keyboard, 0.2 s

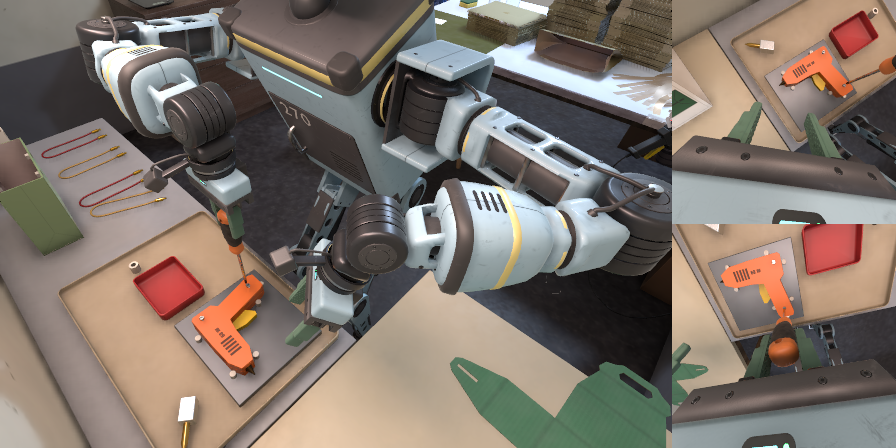R -177 477 465, 0 100 0, -71 1 70, 32. L -53 509 304, -50 87 -1, -1 1 100, 60. Base. Camera 712, 1 71 70, 100 -1 0

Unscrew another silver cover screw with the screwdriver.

R> a1 w1 e24 x32
